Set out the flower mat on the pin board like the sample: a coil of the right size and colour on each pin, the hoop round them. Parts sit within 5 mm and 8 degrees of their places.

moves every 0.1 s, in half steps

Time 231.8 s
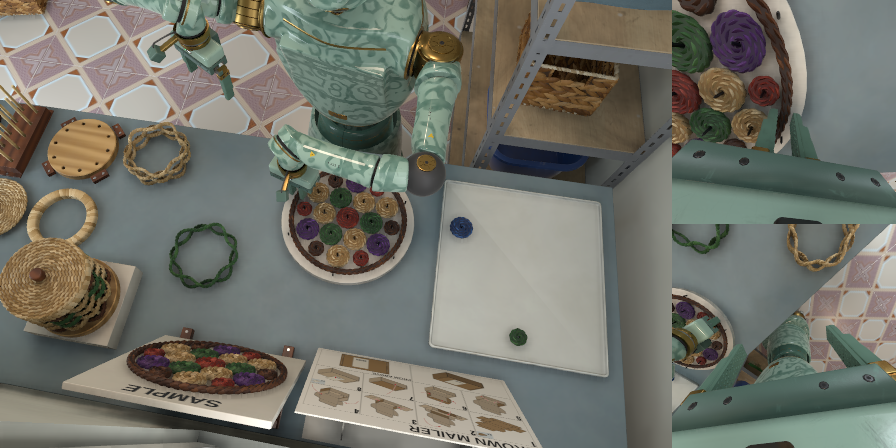C566 R430719432500600500424500565110e379689478 L475777392500600500412500547019e544722374

L509414495
L523408481
L542414463e548450501
L558432448e563470499
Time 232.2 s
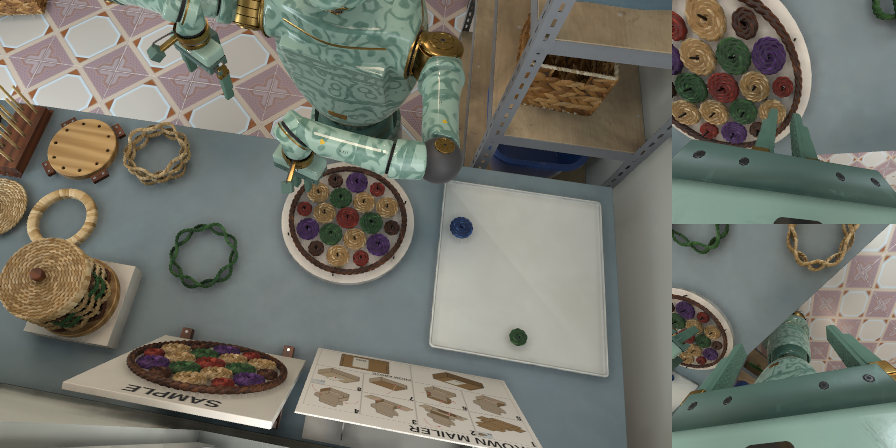C566 R430719432501600500424500565110e379689478 L481758387500600500411500547019e550709374

L572454437
L579472430
L581486427500500500540
L581494427500500498540
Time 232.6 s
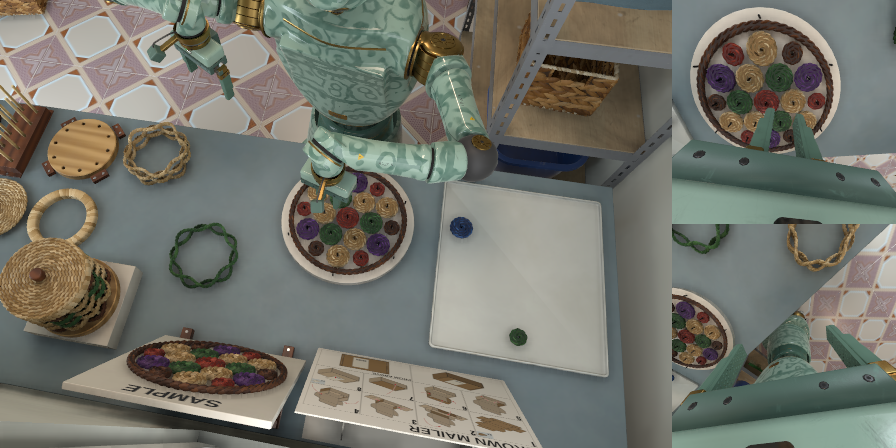C566 R430719432501600500424500565110e379689478 L498753372499600500412499547042e567708375

L581498425500500498540
L581500425498500498540e561522509
L581500427498500500540
L583500425500500500514
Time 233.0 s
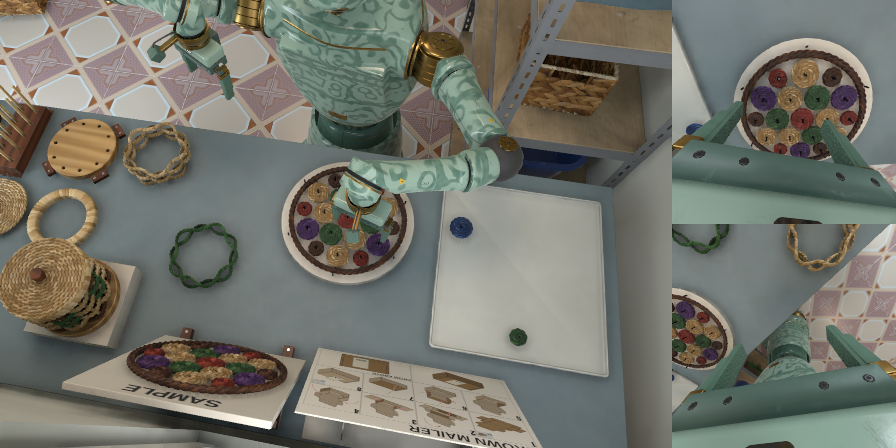C566 R430719432501600500424500565110e379689478 L515753356499600500412499547110e581712377

L583500425
L581498427
L581498427
L576498432
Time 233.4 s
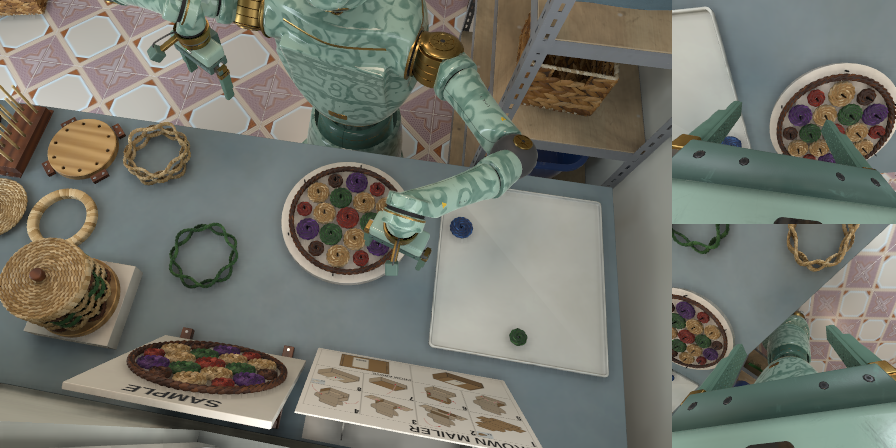C566 R430719432501600500424500565110e379689478 L532753340499600501412499547110e589715379

L567500439
L554500449
L540498463
L525498479
